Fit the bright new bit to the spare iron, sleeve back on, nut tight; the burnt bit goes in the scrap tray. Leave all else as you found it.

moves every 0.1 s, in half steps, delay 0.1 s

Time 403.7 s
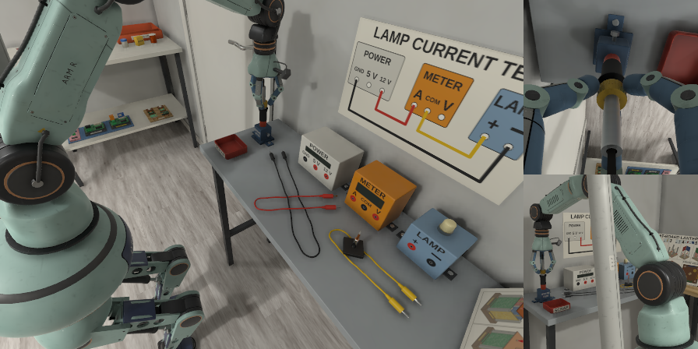C543 R502596438500600500400500500030t500477646i520511646m480513646e442507379

R500500500501606502500i503502500m497500500
R500500500500606500500i501501500
R500500500500606500500i500500501m500500501
R500500500501606502500
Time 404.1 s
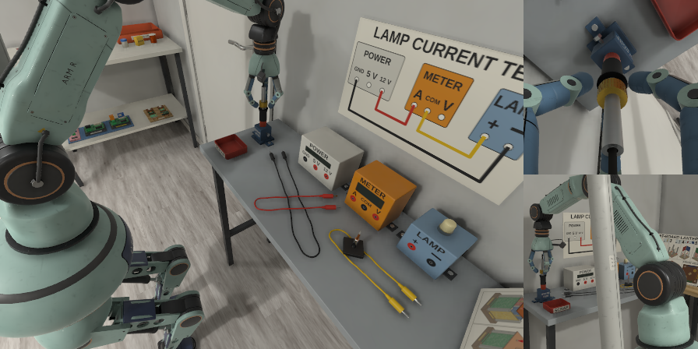C543 R502596438500600500430500571037t500474646i523513646m477513646e442507379

R500500500501606502500
R500500500501606502500
R500500500501606502500
R500500500500606500500
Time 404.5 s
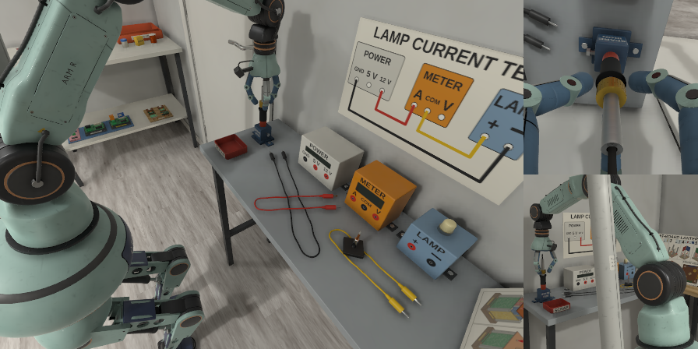C543 R502596438500600501492499600037t500474646i523513647m477514647e442507379

R500500500498606501500
R498500501501606502500
R500500500501606502500
R500500500500606500500
